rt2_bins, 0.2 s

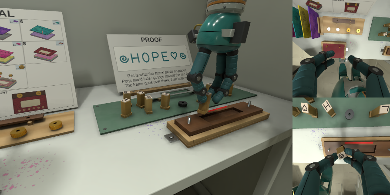R 385 -273 880, -3 6 -100, 2 -100 -6, 12, tips 0 -15 145, 12 16 147, -12 13 146. L 436 137 1058, 0 0 -100, 0 -100 0, 34, tips 0 26 145, 12 -25 146, -12 -25 146. Base. Camera 185 -39 989, 84 -39 -38, -42 -91 0

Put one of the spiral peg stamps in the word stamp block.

0 128 126 128 132 130 204 255 128 128 128 128 128 128 128 128 128 128 128 128 128 128 128 186 128 128 128 128 128 128 128 128 128 128 128 128
